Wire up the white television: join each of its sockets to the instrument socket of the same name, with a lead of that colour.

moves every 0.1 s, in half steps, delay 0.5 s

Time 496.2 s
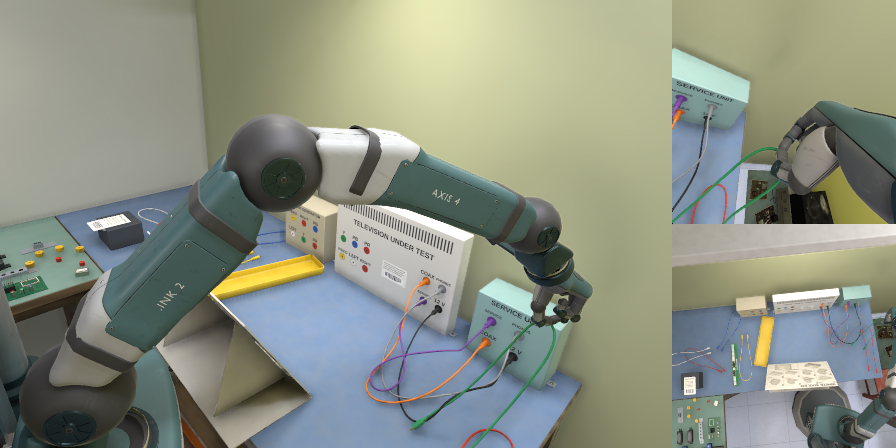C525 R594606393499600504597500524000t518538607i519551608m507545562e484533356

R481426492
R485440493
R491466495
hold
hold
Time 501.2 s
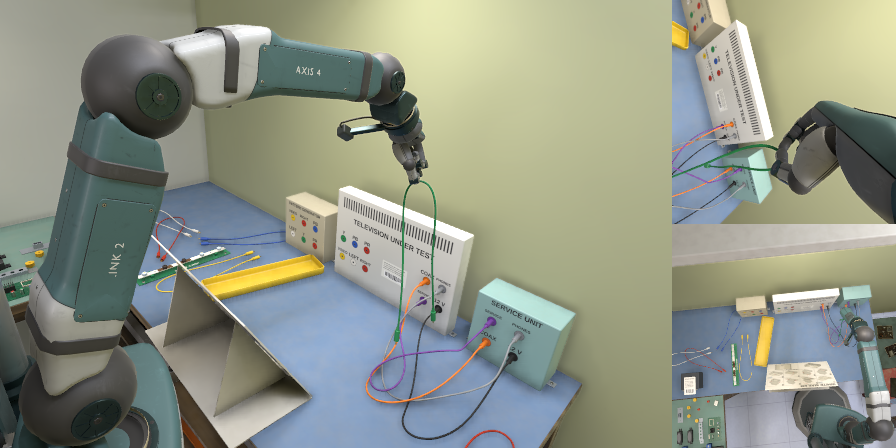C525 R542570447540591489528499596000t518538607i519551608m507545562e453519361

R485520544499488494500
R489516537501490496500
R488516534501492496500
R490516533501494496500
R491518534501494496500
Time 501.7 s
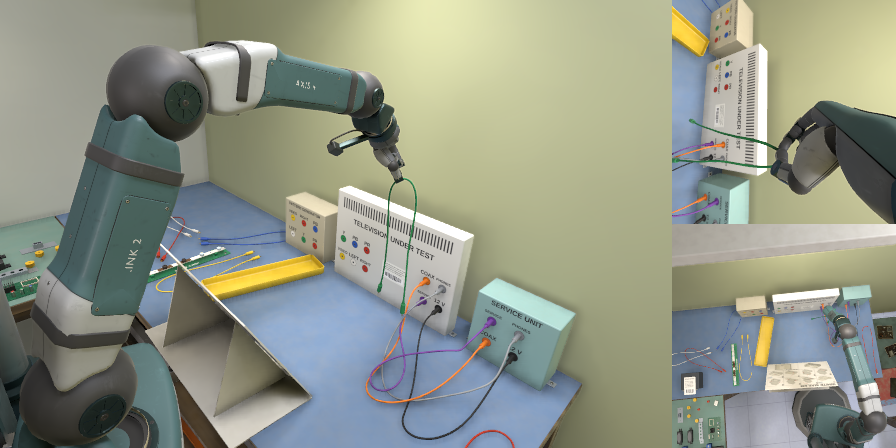C525 R537576464553585496507500600000t518538607i519551608m507545562e455522369

R491516531500494497500
R493512525500494497500
R496506515
hold
hold
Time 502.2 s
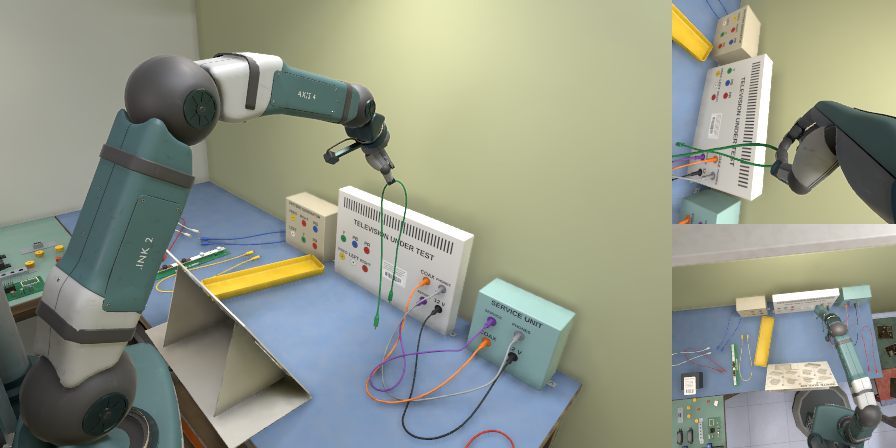C525 R535580474556583501499500600000t518538607i519551608m507545562e457524374

hold
hold
hold
hold
hold
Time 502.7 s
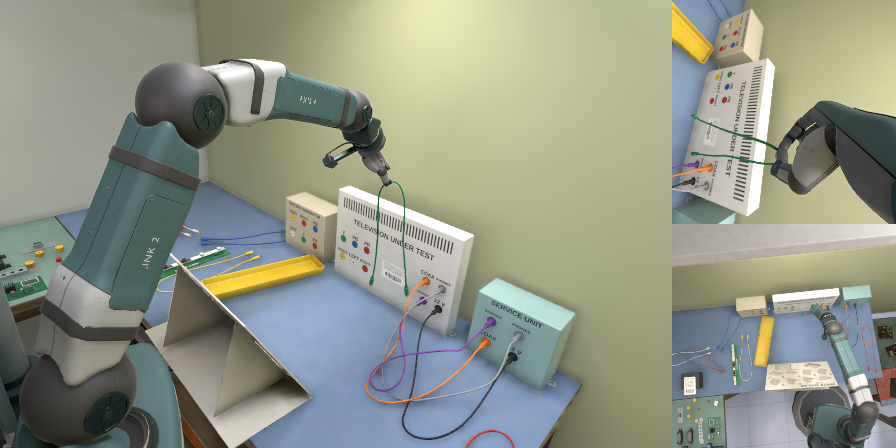C525 R534582477557582502497500600000t518538607i519551608m507545562e457525376

hold
hold
hold
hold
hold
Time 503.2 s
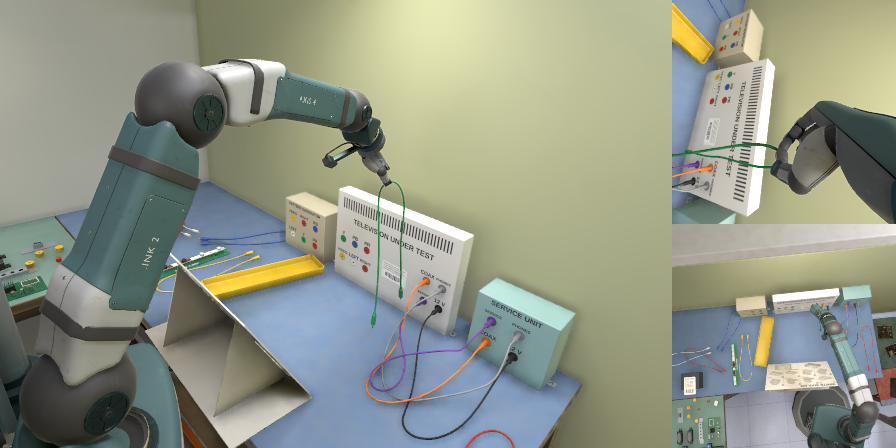C525 R534582477557582502497500600000t518538607i519551608m507545562e457525376

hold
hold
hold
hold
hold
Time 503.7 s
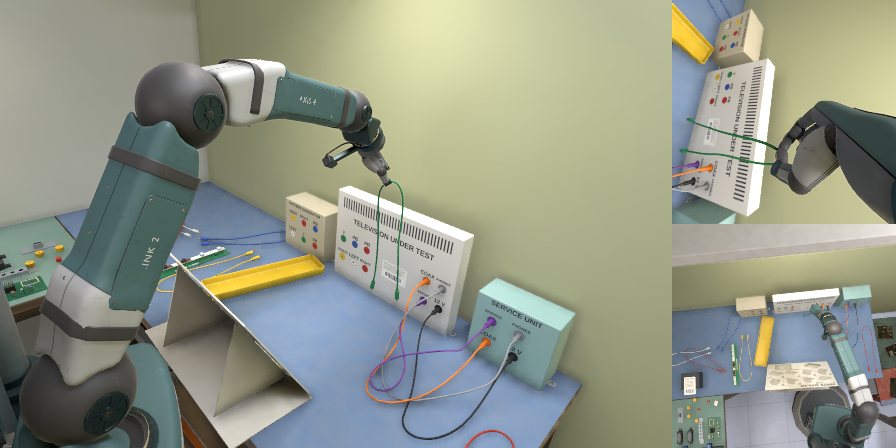C525 R534582477557582502497500600000t518538607i519551608m507545562e457525376

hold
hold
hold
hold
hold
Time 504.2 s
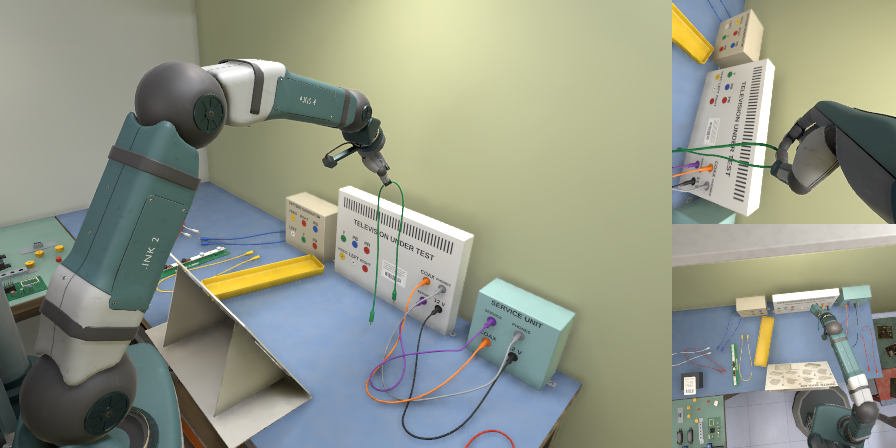C525 R534582477557582502497500600000t518538607i519551608m507545562e457525376

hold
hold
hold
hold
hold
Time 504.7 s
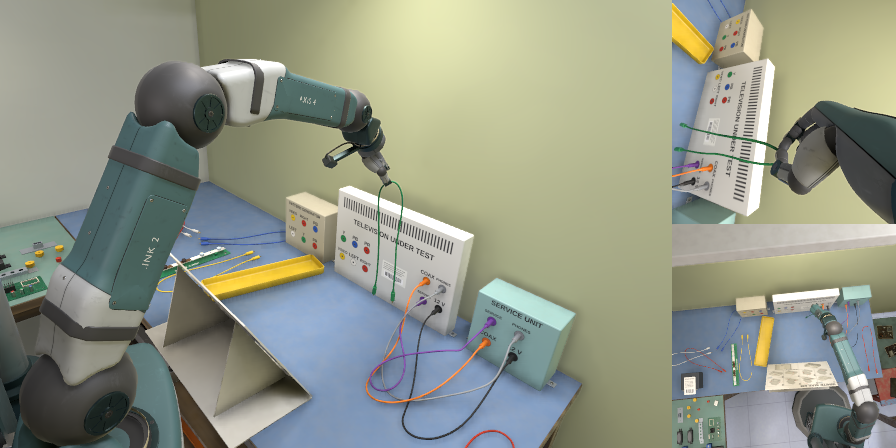C525 R534582477557582502497500600000t518538607i519551608m507545562e457525376

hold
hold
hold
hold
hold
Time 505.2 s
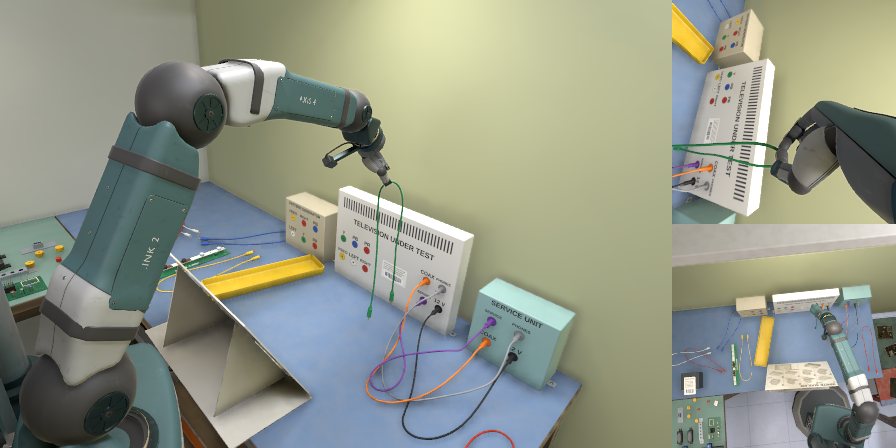C525 R534582477557582502497500600000t518538607i519551608m507545562e457525376

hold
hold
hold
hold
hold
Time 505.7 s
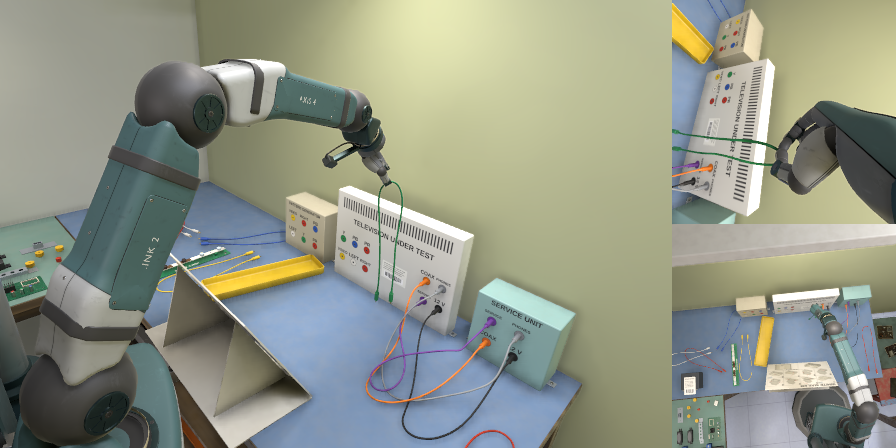C525 R534582477557582502497500600000t518538607i519551608m507545562e457525376

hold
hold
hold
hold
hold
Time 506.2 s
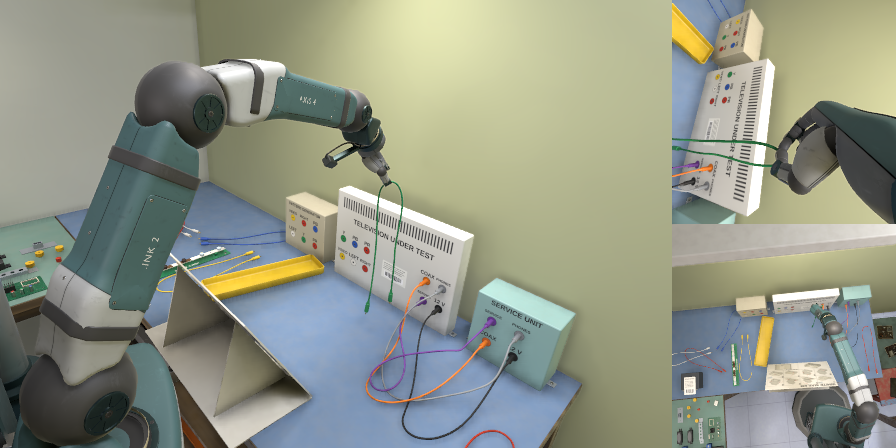C525 R534582477557582502497500600000t518538607i519551608m507545562e457525376

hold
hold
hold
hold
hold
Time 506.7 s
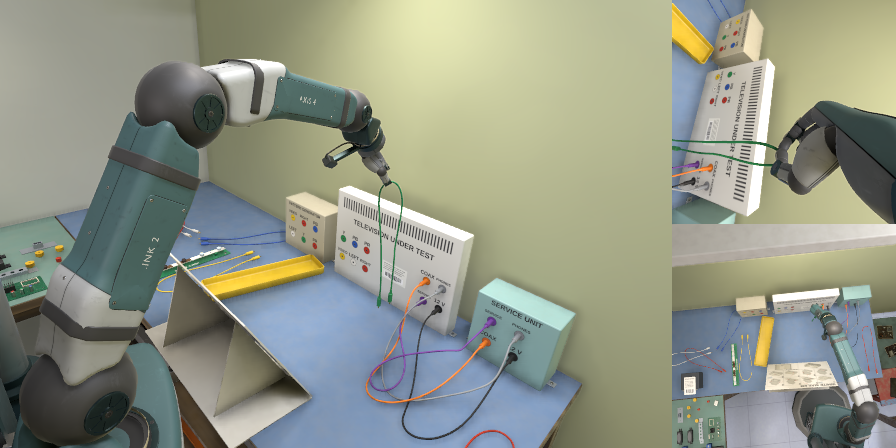C525 R534582477557582502497500600000t518538607i519551608m507545562e457525376

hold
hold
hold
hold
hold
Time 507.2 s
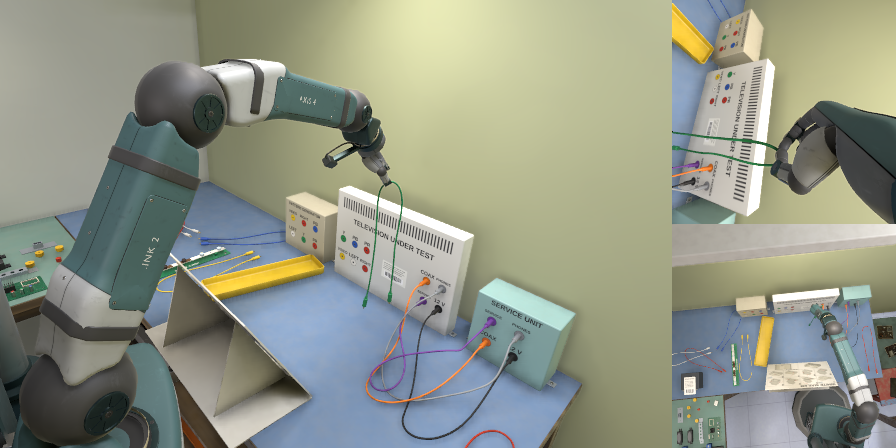C525 R534582477557582502497500600000t518538607i519551608m507545562e457525376

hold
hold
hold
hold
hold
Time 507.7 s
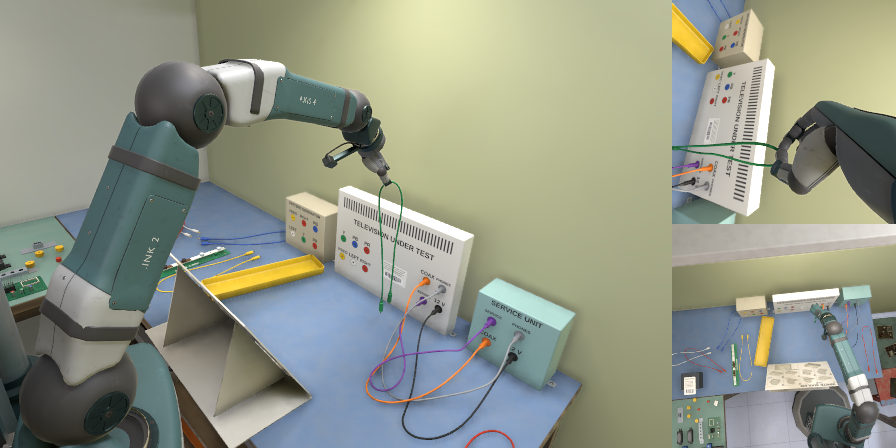C525 R534582477557582502497500600000t518538607i519551608m507545562e457525376

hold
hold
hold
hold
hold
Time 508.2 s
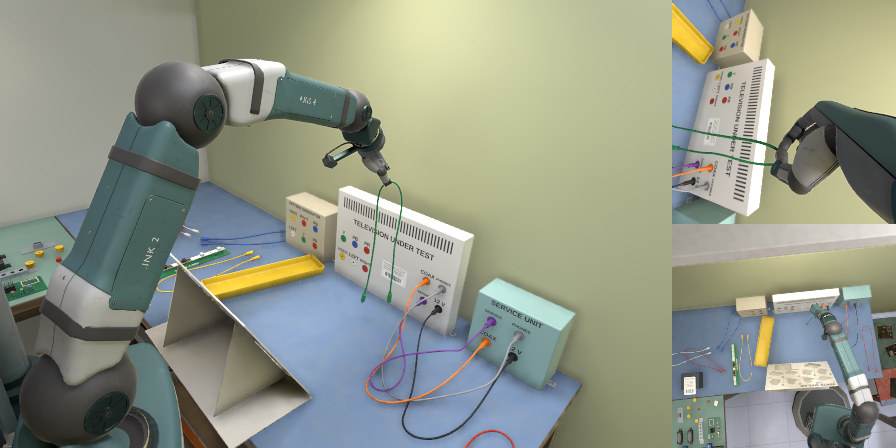C525 R534582477557582502497500600000t518538607i519551608m507545562e457525376

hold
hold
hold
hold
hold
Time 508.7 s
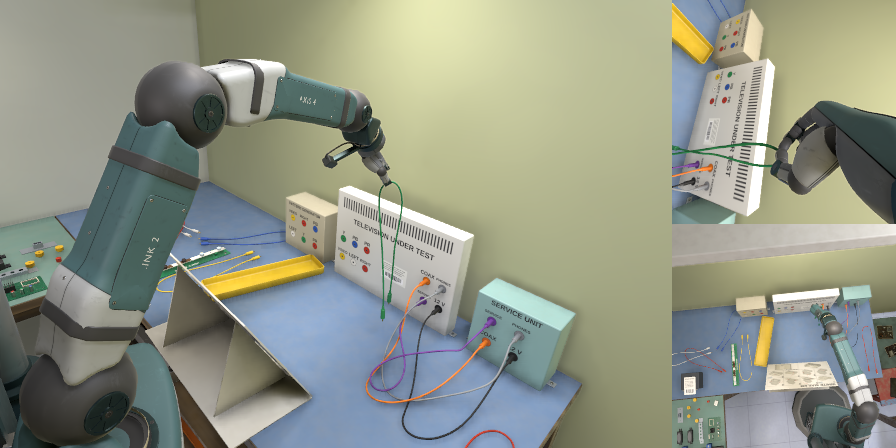C525 R534582477557582502497500600000t518538607i519551608m507545562e457525376

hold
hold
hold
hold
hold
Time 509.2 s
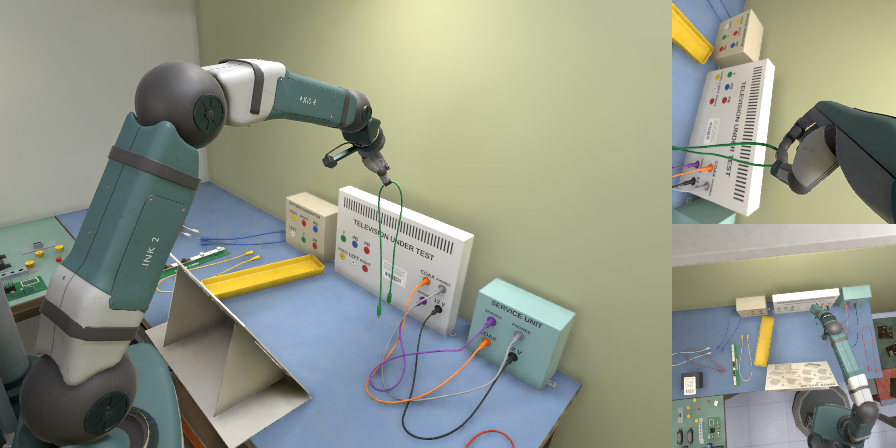C525 R534582477557582502497500600000t518538607i519551608m507545562e457525376

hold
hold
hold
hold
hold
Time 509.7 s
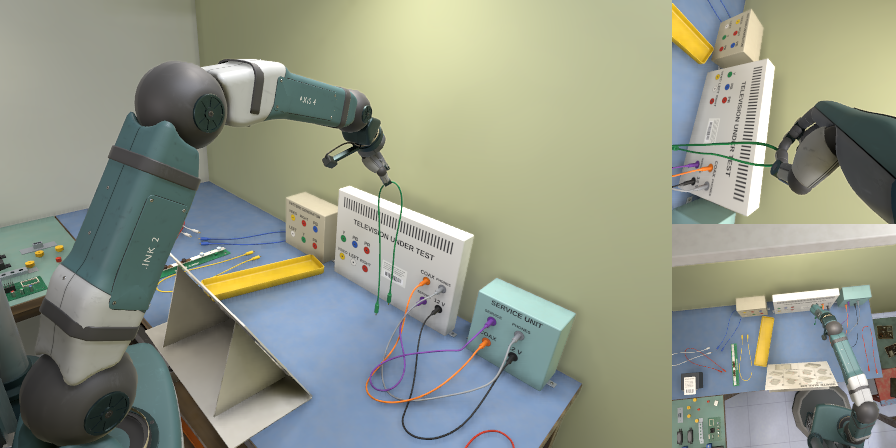C525 R534582477557582502497500600000t518538607i519551608m507545562e457525376

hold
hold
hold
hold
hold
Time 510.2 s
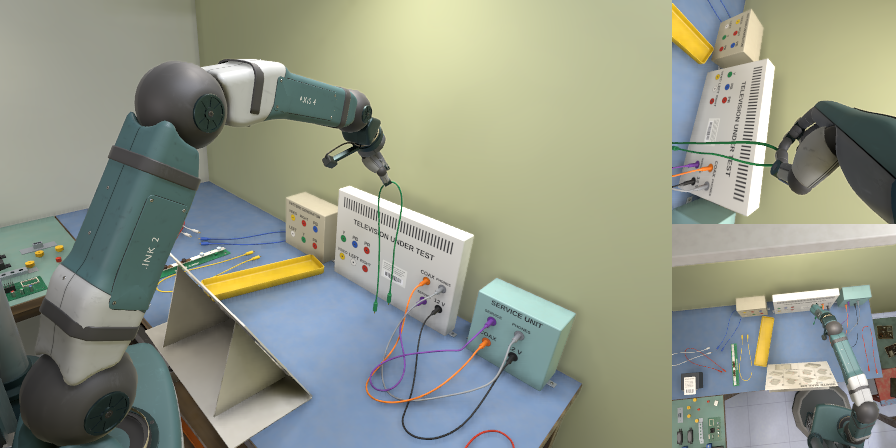C525 R534582477557582502497500600000t518538607i519551608m507545562e457525376

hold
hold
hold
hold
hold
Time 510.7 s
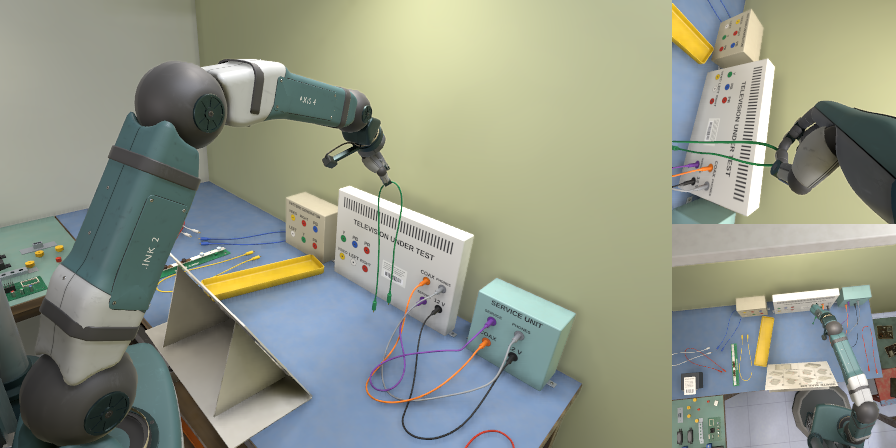C525 R534582477557582502497500600000t518538607i519551608m507545562e457525376

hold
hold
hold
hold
R493508499
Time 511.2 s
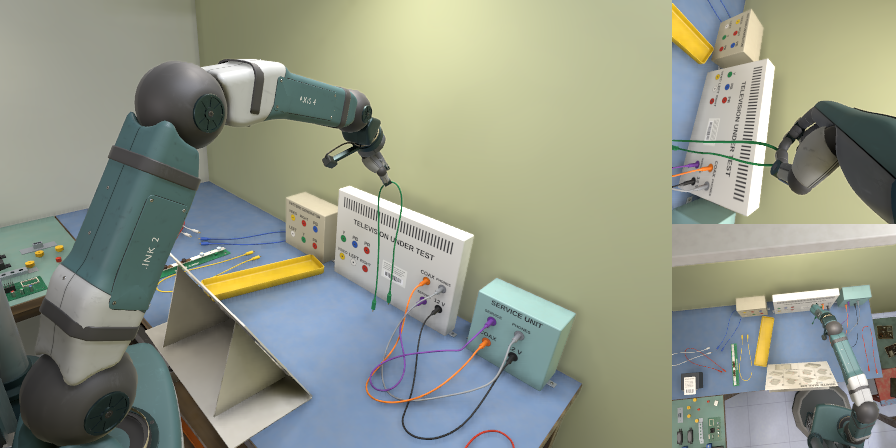C525 R534582477557582502497500600000t518538607i519551608m507545562e457525376

R484516498500498500500
R478520498
R477522500500496500500
R477524500
R477524500500498500500
R476522499500496500500
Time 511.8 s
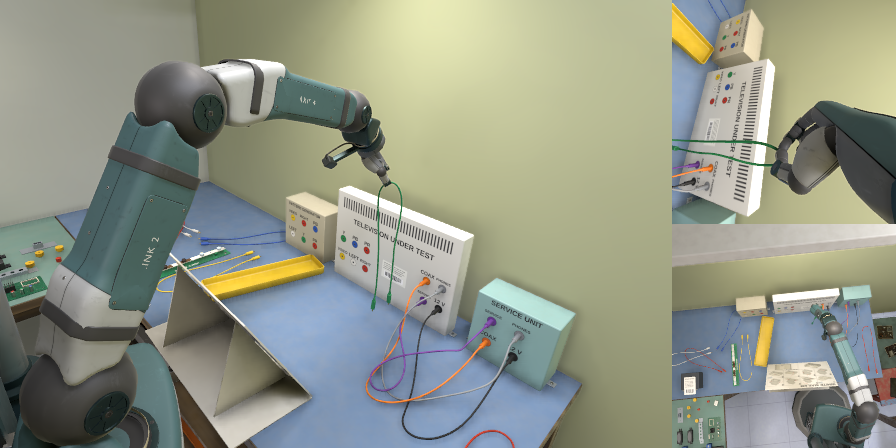C525 R533583477557582502496500600000t518538607i519551608m507545562e457525375

R476522499
R480520502500498500500
R489516507500498500500
R499512512
R505508517
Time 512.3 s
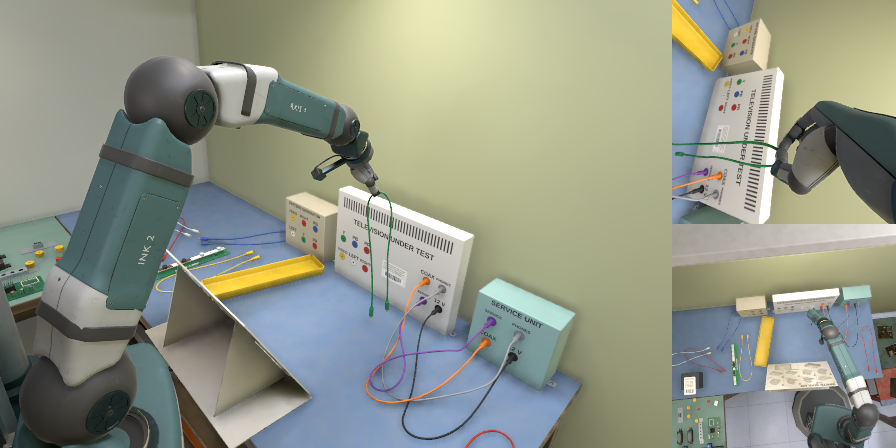C525 R527590477557582504493500600000t518538607i519551608m507545562e455524374

R508506519
R509504520
R508504519
R505506519500498500500
R497510523
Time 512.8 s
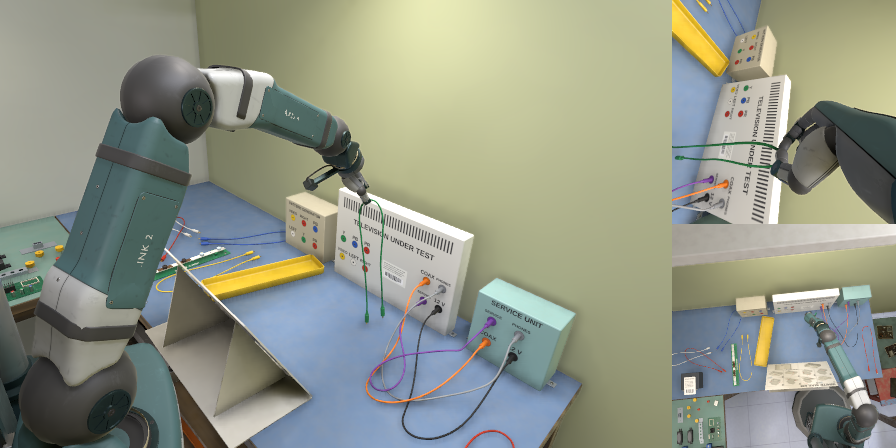C525 R524594479557582505491500600000t518538607i519551608m507545562e455525376

R487514526500496500500
R478518528501494498500
R472522529501494498500
R469524529500494500500
R468522531500492500500
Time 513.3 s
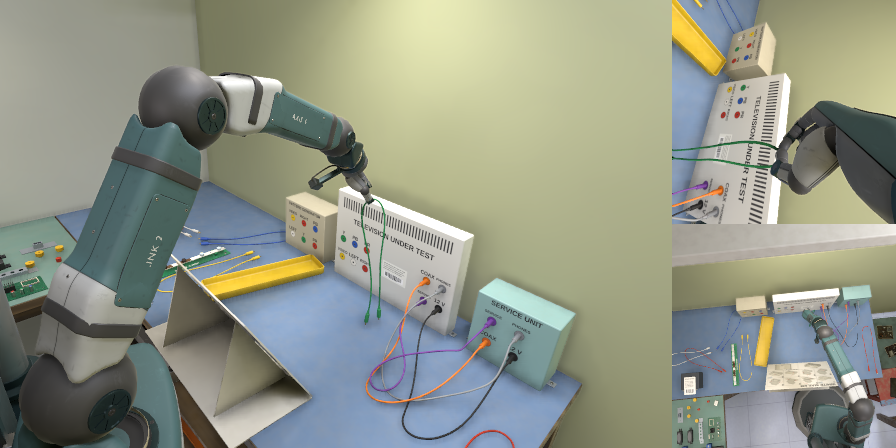C525 R526596484557582505490500600000t518538607i519551608m506545562e457528381

R465528531500492500500
R461534530500492500500
R458542531500492500500
R456546529500492500500
R455546531502492501500
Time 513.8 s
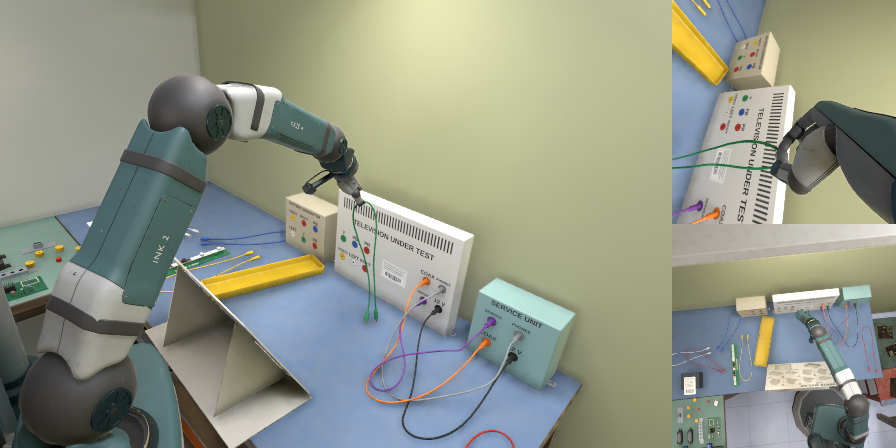C525 R519601492557582509485500599000t518538607i519551608m507545562e457531386

R454548530502492501500
R455552525500492500500
R456556524500492500500
R457560519500492500500
R458564515500492500500
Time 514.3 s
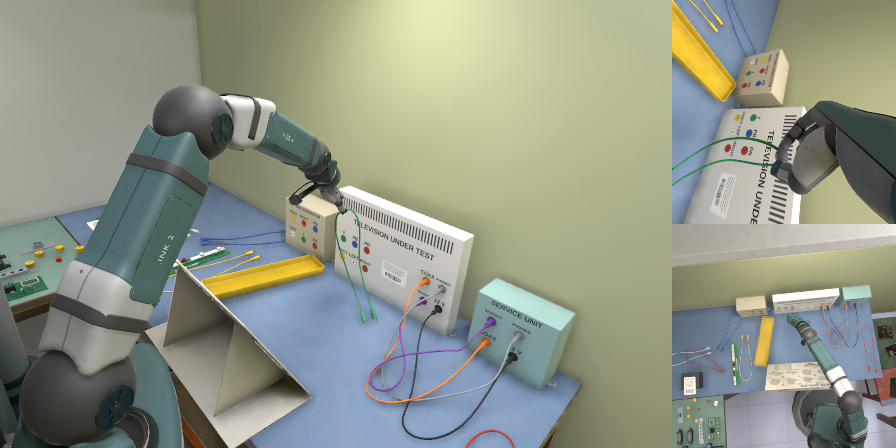C525 R509612501556582513477500597000t518538607i519551608m507545562e455535392

R459566513500492500500
R459566513500494500500
R459566511502494501500
R461566507500494500500
R465566503500494500500
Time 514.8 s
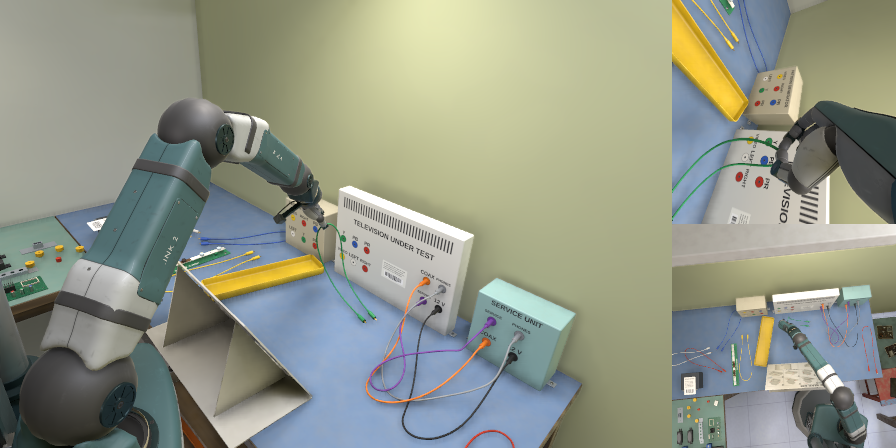C525 R497628507555582517470500595000t518538607i519551608m507545562e453541400

R467564500500494500500
R467562497
R468562498502496501500
R474558497501496498500
R480554497500496500500
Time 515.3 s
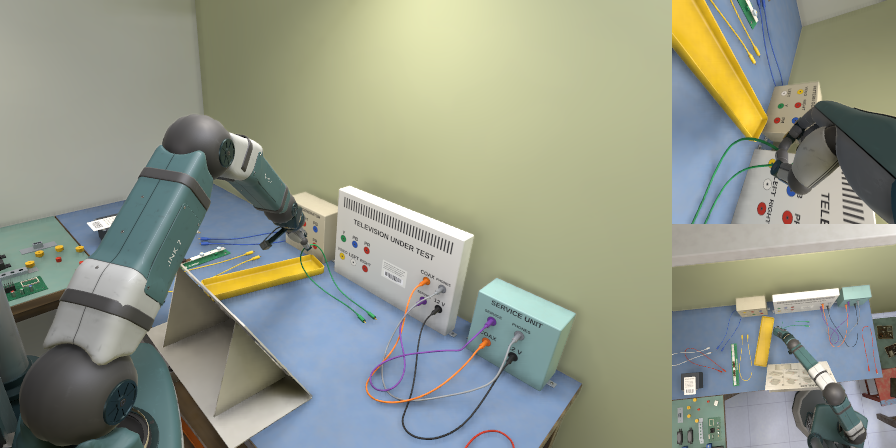C525 R486646510553582520464500593000t518538607i519551608m506545562e452548407

R485550493500498500500
R489544494
R492536494
R492532494
R495518496
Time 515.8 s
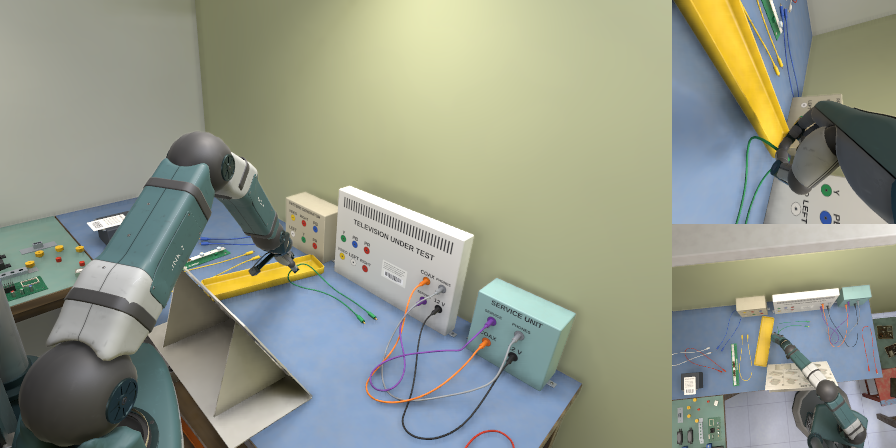C525 R479663510553582523461500592000t518538607i519551608m507545562e450556412

R498506499500500500500
hold
hold
hold
hold
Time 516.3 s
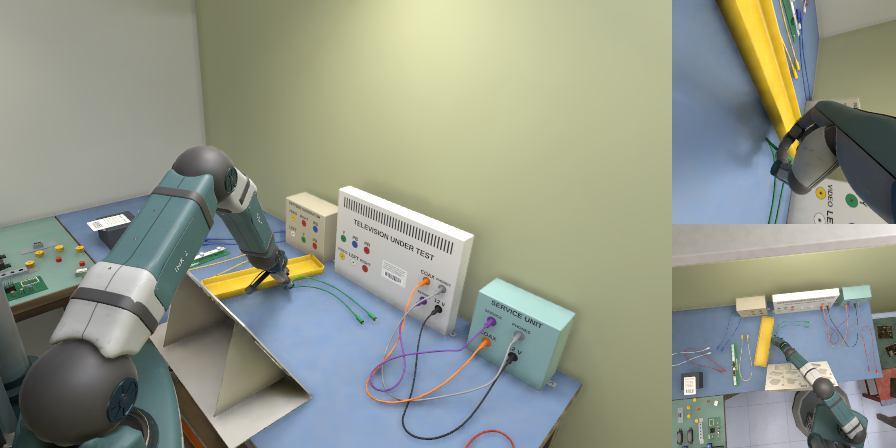C525 R476673508552582523460500592000t518538607i519551608m507545562e450561415

hold
R500508497
R501516496
R502520494
R501520493
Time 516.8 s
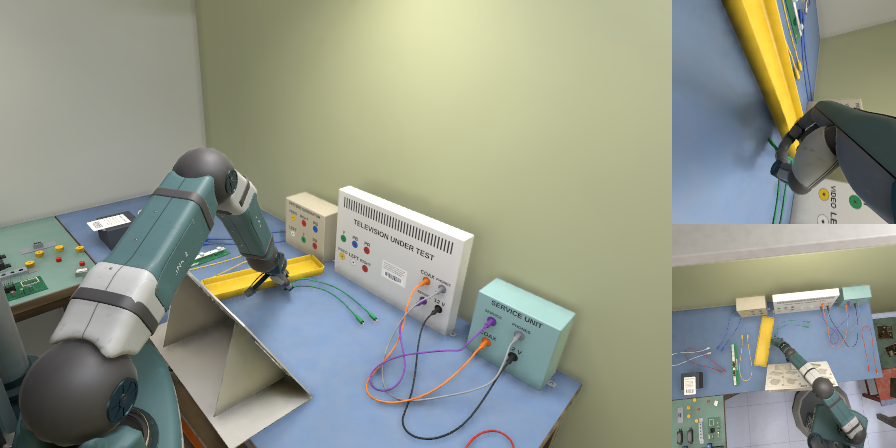C525 R476673508552582523460500592000t518538607i519551608m507545562e450561415

R501522493
R499518494
R500510497
hold
hold
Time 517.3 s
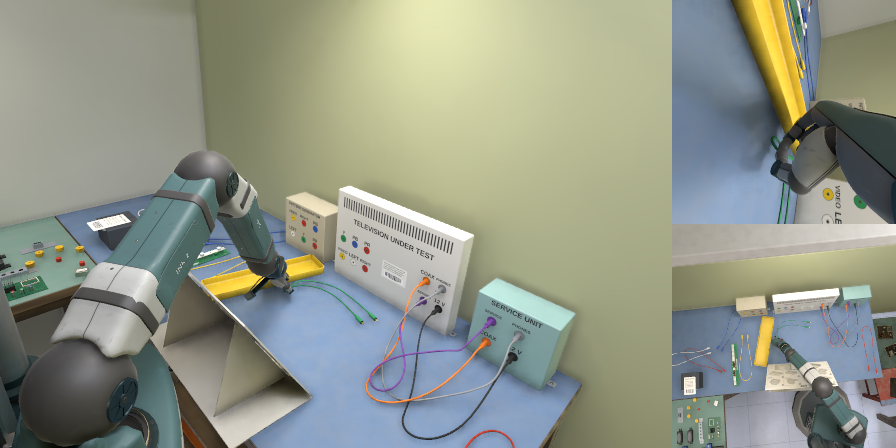C525 R477677507552582523460500592000t518538607i519551608m507545562e451563416

hold
hold
hold
hold
Rt501506496i501496496m500500502
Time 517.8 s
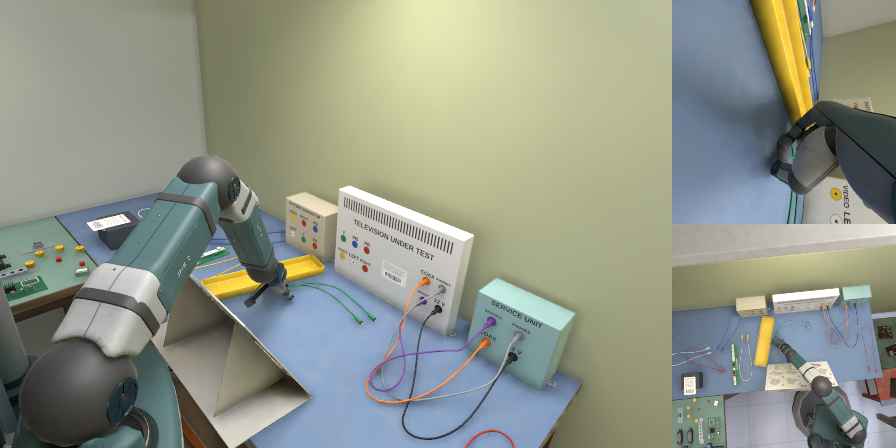C525 R477680506552582523460500592000t518538607i519551608m507545562e451565417

Rt500498499i499505499m500498506
Rt500491501i499513500m500499507
Rt499489500i498514500m500499508
Ri498513500
Rt500496500i499505500m500500504
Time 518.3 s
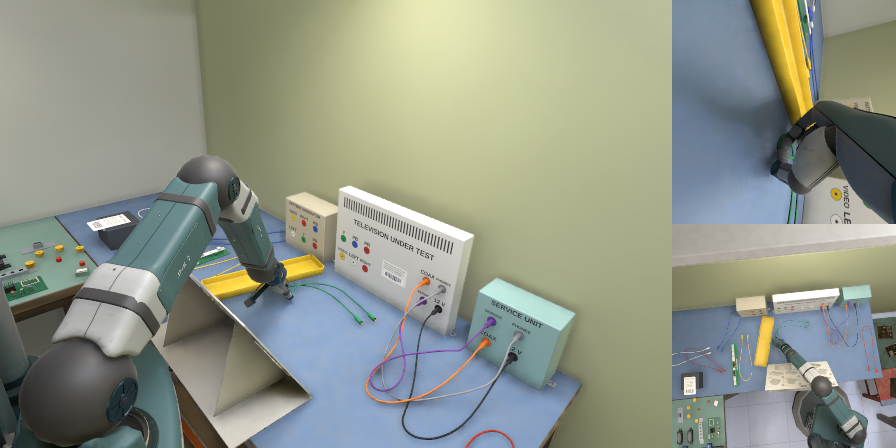C525 R477680506552582523460500592000t518538607i519551608m507545562e451565417

Rt500499500i500501500
hold
Ri500499500
hold
R497492498
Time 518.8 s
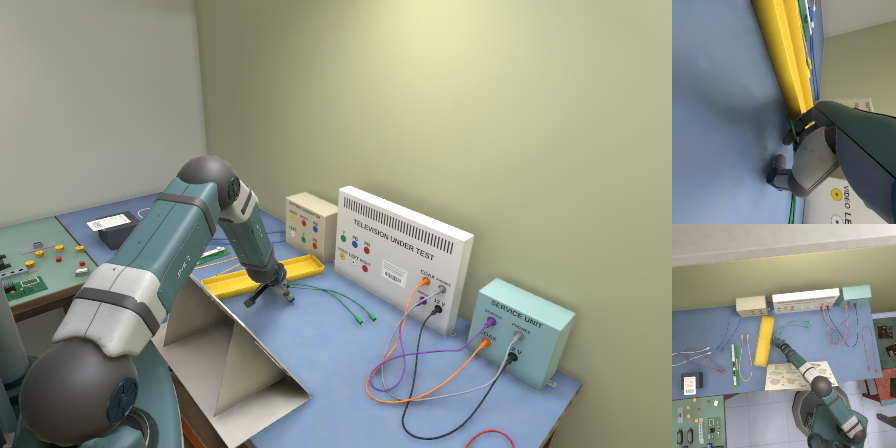C525 R476680506552582523460500592012t517528606i517567607m507544572e451565417

R491480495500498500500
R488468496
R491460495500498500500
R495458496
R498460499
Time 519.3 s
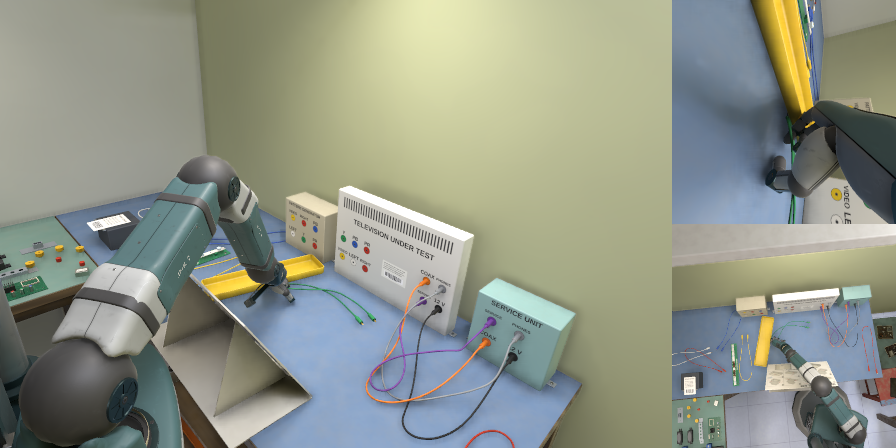C525 R476680506552582523460500592013t517528606i517567608m507544574e451564417

R500474500
hold
hold
hold
R501498498
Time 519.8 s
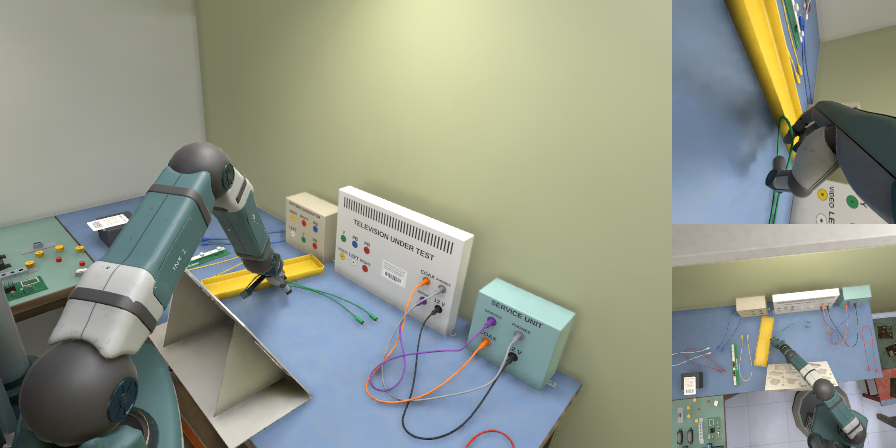C525 R474670505552582524459500591013t517528606i517567608m507544574e449556413

hold
hold
R500500500
R505492497t501505500i501495500
R518468484499504502500
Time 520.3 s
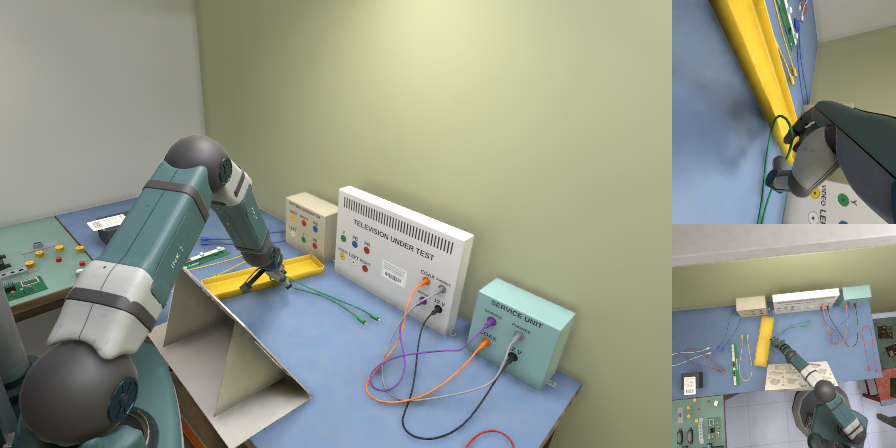C525 R474668505552582524459500591013t517528606i517567608m507544574e449555412

R531442471499508502500t500504500i500495500
R541426461499512504500i500497500
R550422456499514504500t500501500
R557436451498514503500t500498499
R562456444499516504500t501501498i501496498m500500499
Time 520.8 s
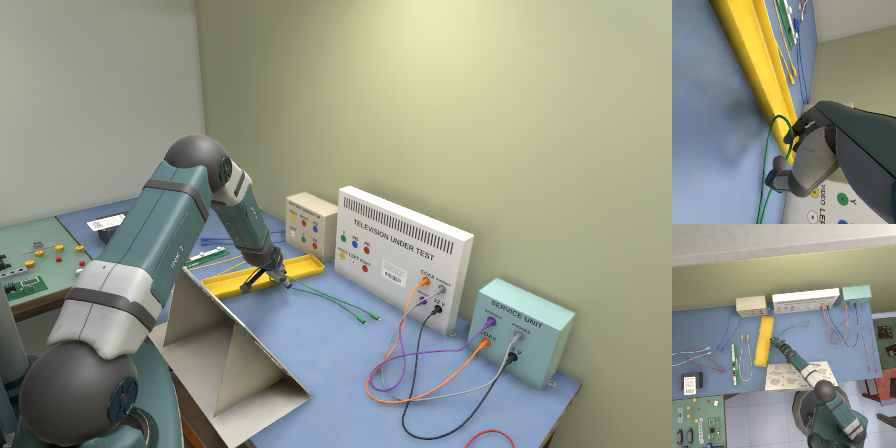C525 R475667504552582523459500591009t518530607i518564608m507544574e450553411

R570482438499520504500t500499500i500499500m500500501
R577502431498522506500t500502499i500498499m499500500
R581512429498524506500t500501501i500502501m500500501
R581514429499524504500
R581514429499524504500
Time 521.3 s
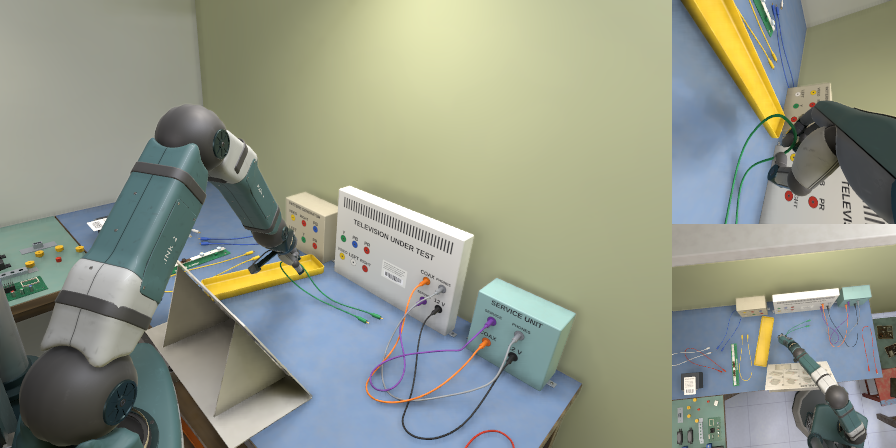C525 R487649493552584517470499596005t518532606i518560608m507544574e453539398

R581514426499524504500
R581514426499524504500
R581514426501526506500
R583514428501526506500
R581514426499526504500
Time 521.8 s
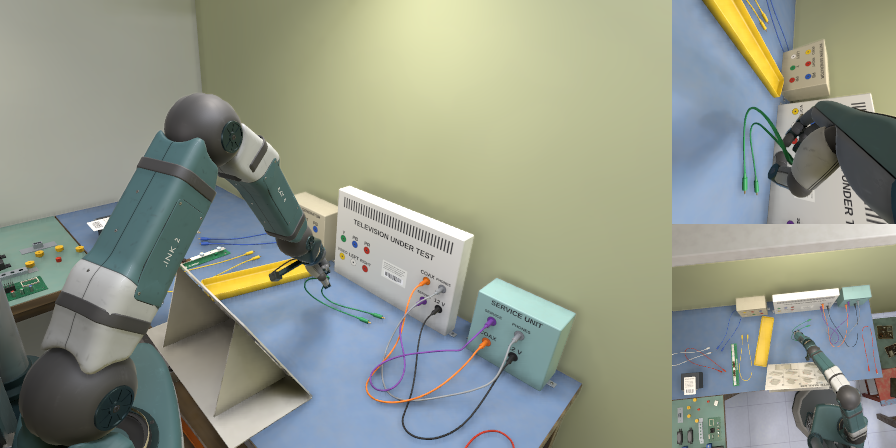C525 R507650474550587505491499600003t518534606i519560608m507544574e461536391

R582514425501526506500
R582514425502526504500
R581514426502524504500
R579514425499524504500
R581516424501526506500
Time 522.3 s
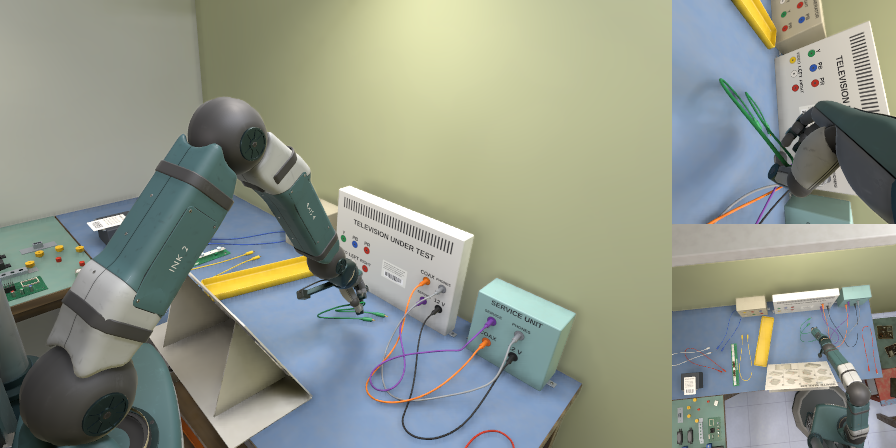C525 R529654454545589494515499599003t518534606i519560608m507544574e470537385

R582516425502526504500
R581514426502524504500
R579514425502524504500
R581512424502524504500
R581514424502524504500
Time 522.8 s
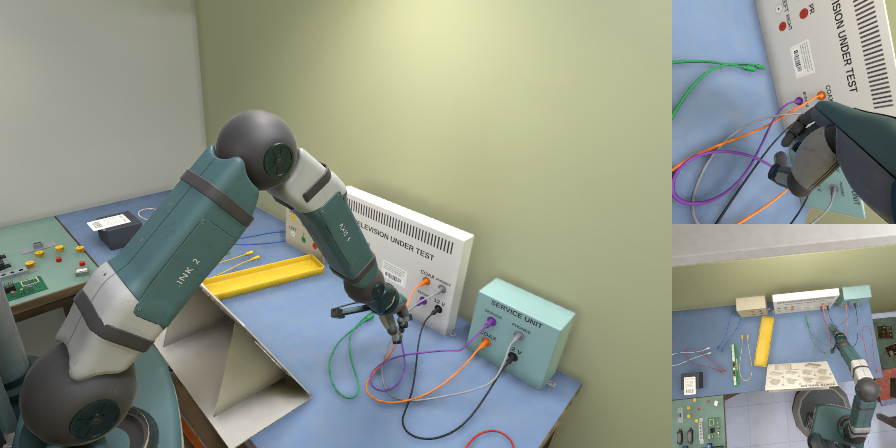C525 R550658434538591485538499592003t518534606i519560608m507544574e481540379

R578516427503524502500
R578522427503522502500
R574532429502520504500
R570540433503518502500
R561542442502516501500
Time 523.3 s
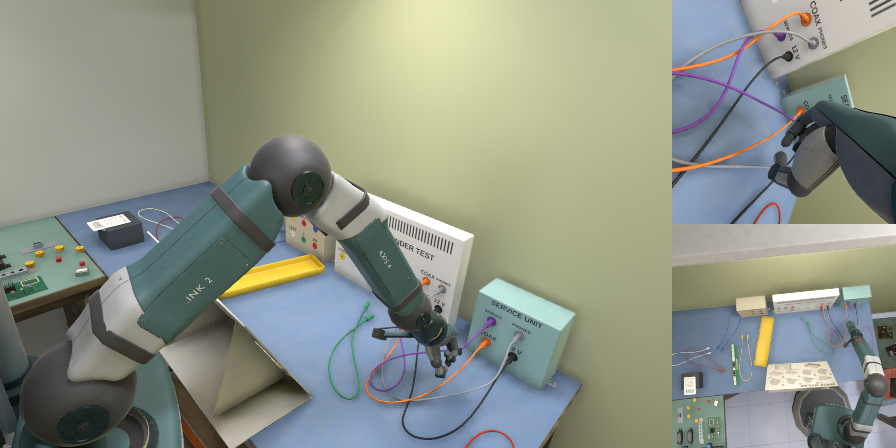C525 R571662414529593479559500581003t518534606i519560608m507544574e492546372

R546534455502512501500
R525518474502508501500
R507504491
hold
hold
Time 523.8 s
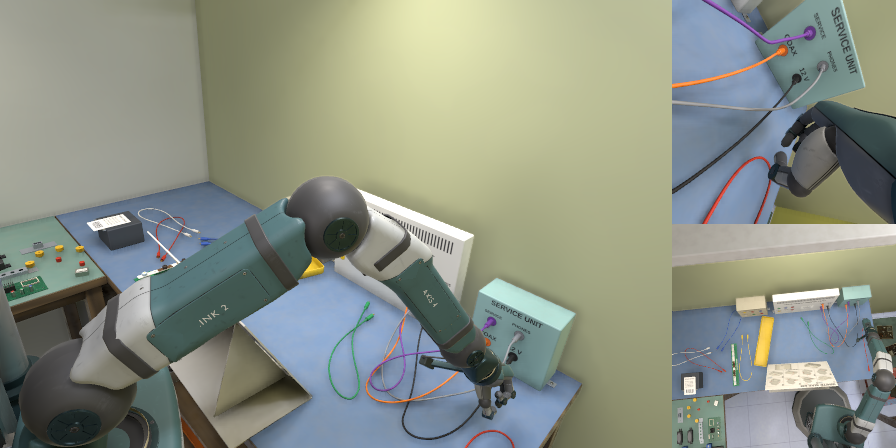C525 R591671396521595476574500567003t518534606i519560608m507544574e503558365

R493508509500498497500
R488518519500496497500
R488524519500496500500
R490524513500498500500
R495520506
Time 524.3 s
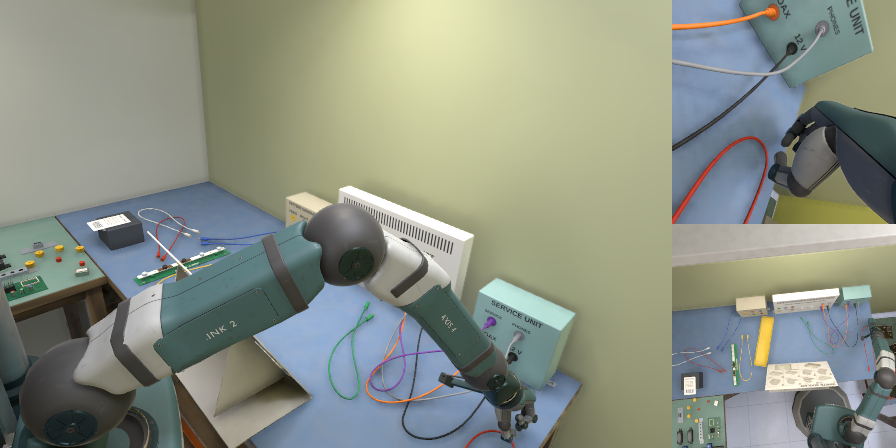C525 R595674391519595476577501564003t518534606i519560608m507544574e505561364

R498516503
R499510502
hold
R500500500i499500500
hold
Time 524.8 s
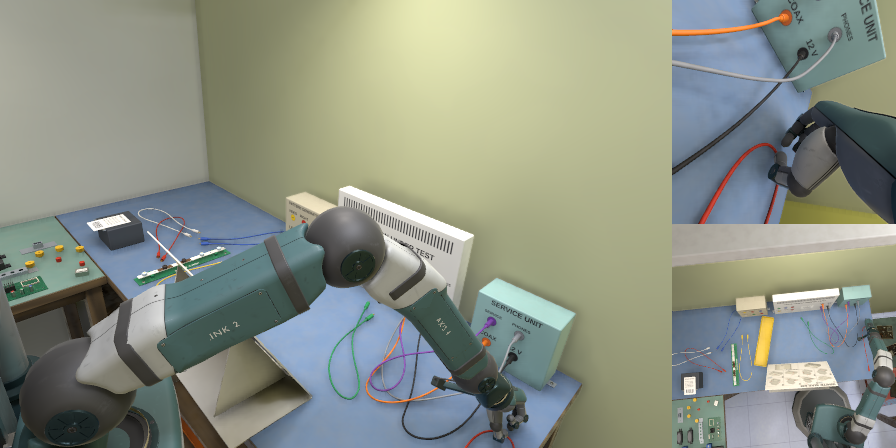C525 R593679395521595477575500566003t518534606i519560608m507544574e506564366

Rt500505500i500495500
hold
hold
Ri501495500
hold
Rt500501500i501496500
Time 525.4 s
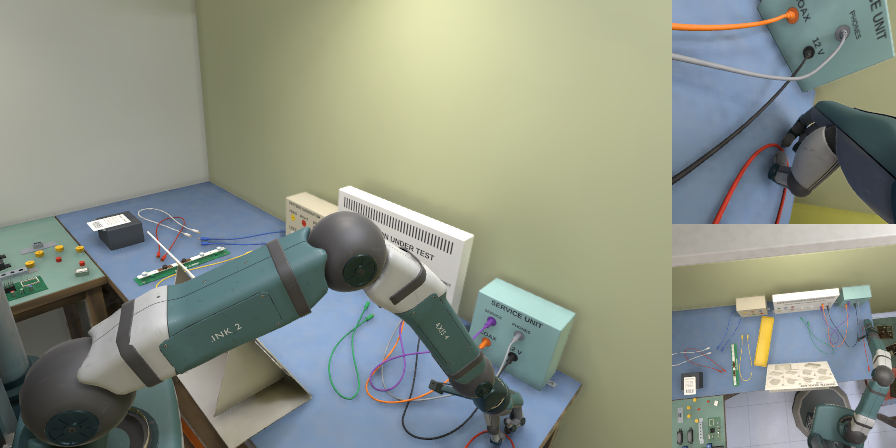C525 R593681395521595477575500566002t518535606i518559608m507544574e507564366

Rt499503500i500496499
Rt499504500i500496499
Rt500505500i501495499
Rt500503498i501497498
Rt500506496i501494496m500500497
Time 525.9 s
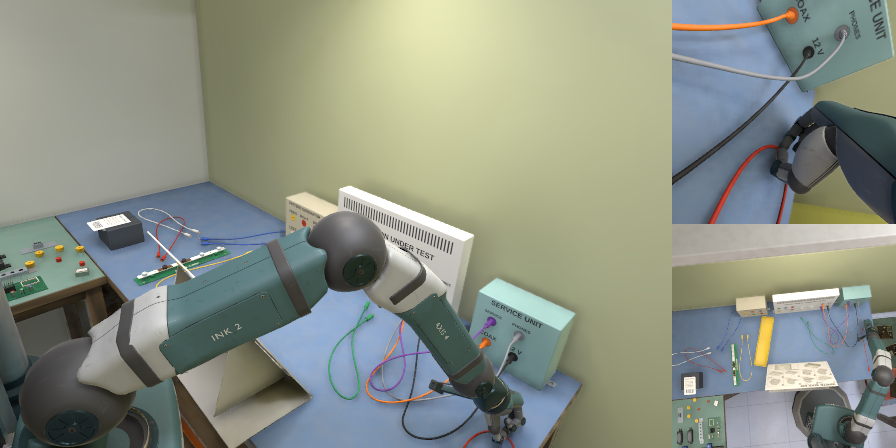C525 R593681395521595477575500566000t518539607i519552608m507544574e506564366

Rt500509494i501491494
R498498499m500500497
R497492498m500500497
R495482493t499509495m500500497
R493472492t498507496i498494496m500500497
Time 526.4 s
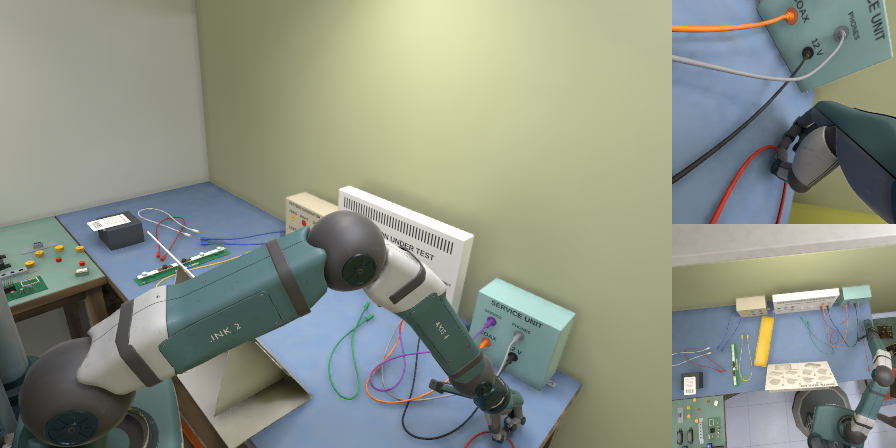C525 R593681395521595477575500566000t518539607i519552609m507544574e506564366

R489464491t498505497i497496497m500500497
R486456489i499495497m500500497
R484446485500502500500m500500497
R482438484i501495497
R479428481
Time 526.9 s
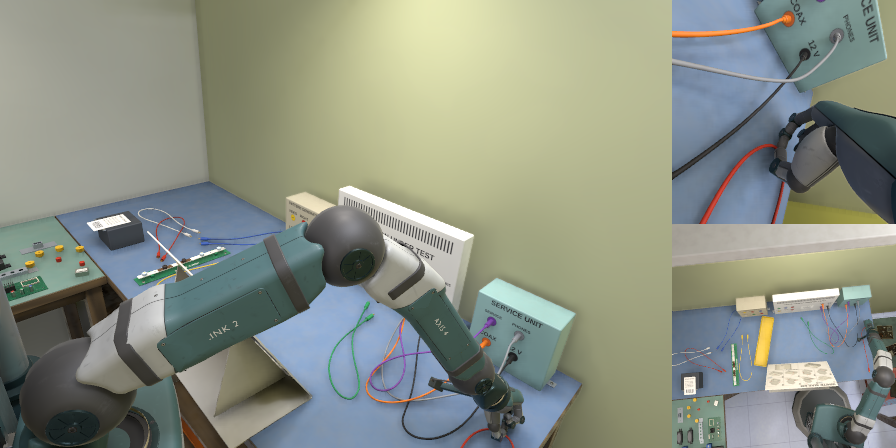C525 R592677394521595477575500566000t519539607i521552609m507544568e505561365

R475422477499502502500
R468418472500504500500
R465414470500504500500t500506497i501494497m500501500
R463414466499504502500t500507496i501494496m500501499
R460416463499504502500t501507496i502493496
